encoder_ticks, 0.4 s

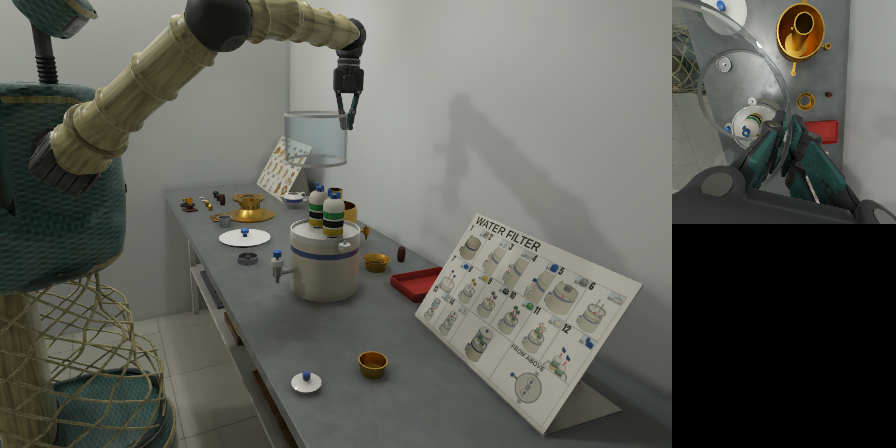R joints 142 42 48 88 -54 -89 -32, 764 -321 450, 1 0 -100, 90 -44 1, 6. Torso joints 551. Base. Camera 84 -1402 557, 50 81 -31, 86 -51 4
3665,2525,2590,3052,1431,1033,1685,6,551,0,0,2048

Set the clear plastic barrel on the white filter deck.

3684,2604,2589,3054,1388,983,1450,0,551,0,0,2048
